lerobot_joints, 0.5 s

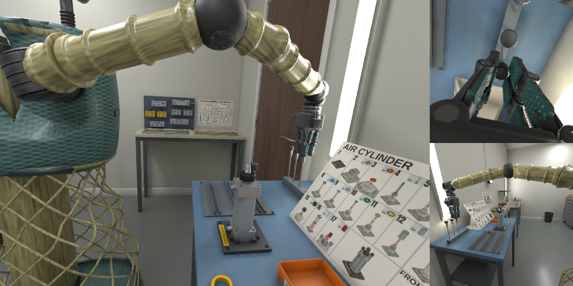R joints 108 24 57 66 116 75 -56, 948 -174 195, 0 0 -100, 100 -1 0, 17. Torso joints 712. Base. Camera 471 -862 376, 16 96 -22, 99 -15 6
{"j1.pos": 107.5, "j2.pos": 24.2, "j3.pos": 57.3, "j4.pos": 66.0, "j5.pos": 115.8, "j6.pos": 74.6, "j7.pos": -55.6, "grip.pos": 15, "t1.pos": 712.0, "forward.pos": 0.0, "left.pos": 0.0, "turn_left.pos": 0.0}

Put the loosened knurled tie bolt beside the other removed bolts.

{"j1.pos": 107.5, "j2.pos": 24.4, "j3.pos": 57.2, "j4.pos": 66.5, "j5.pos": 115.8, "j6.pos": 74.5, "j7.pos": -55.4, "grip.pos": 9, "t1.pos": 712.0, "forward.pos": 0.0, "left.pos": 0.0, "turn_left.pos": 0.0}
